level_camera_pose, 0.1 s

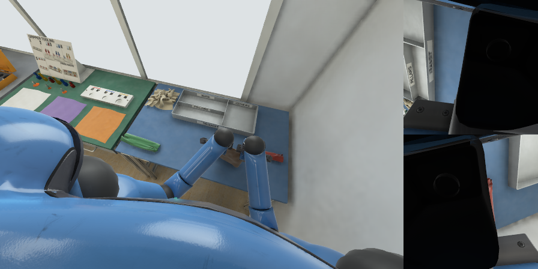R 214 717 317, 9 95 29, 28 -31 91, 4. L 107 716 350, 10 95 29, -27 31 -91, 4. Base. Camera 896, 0 86 51, 100 0 0
R554679329509595529528469591004 L527679338510595529473531409004 B500500500

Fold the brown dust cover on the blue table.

R554679329510595529528469591002 L527679337509595530473531409000 B500501500
